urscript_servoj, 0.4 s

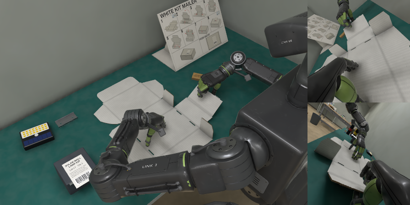R joints 15 38 -13 90 97 -74 -72, 436 -197 50, 7 39 -92, 19 90 40, 22, tips 17 21 106, 17 73 108, 6 44 74, -10 40 66, -21 39 59. L joints 58 42 -83 96 84 -42 -30, 443 86 15, 0 -3 -100, -26 97 -3, 96, tips 15 10 123, 21 -106 124, 4 -106 125, -13 -107 122, -28 -104 102. Torso joints 428. Base. Camera -130 599 989, 53 -46 -71, -66 -75 0
servoj([0.2696, 0.6622, -0.2340, 1.5707, 1.6862, -1.3002, -1.2523]) # right
rq_move(196) # right
set_thumb([0.017, 0.021, 0.106]) # right
set_index([0.017, 0.073, 0.108]) # right
set_middle([0.006, 0.044, 0.074]) # right
set_ring([-0.010, 0.040, 0.066]) # right
set_little([-0.021, 0.039, 0.059]) # right
servoj([1.0162, 0.7417, -1.4555, 1.6750, 1.4644, -0.7387, -0.5243]) # left
rq_move(0) # left
set_thumb([0.015, 0.010, 0.123]) # left
set_index([0.021, -0.106, 0.124]) # left
set_middle([0.004, -0.106, 0.125]) # left
set_ring([-0.013, -0.107, 0.122]) # left
set_little([-0.028, -0.104, 0.102]) # left
set_torso([0.428])
set_base([0.000, 0.000, 0.0000])

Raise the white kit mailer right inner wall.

servoj([0.3947, 0.6403, -0.3351, 1.7759, 1.5500, -1.2877, -0.9173]) # right
rq_move(197) # right
set_middle([0.006, 0.044, 0.075]) # right
set_ring([-0.010, 0.040, 0.067]) # right
servoj([1.0093, 0.7353, -1.4646, 1.6599, 1.4619, -0.7428, -0.5279]) # left
rq_move(25) # left
set_thumb([0.016, 0.007, 0.124]) # left
set_middle([0.004, -0.103, 0.126]) # left
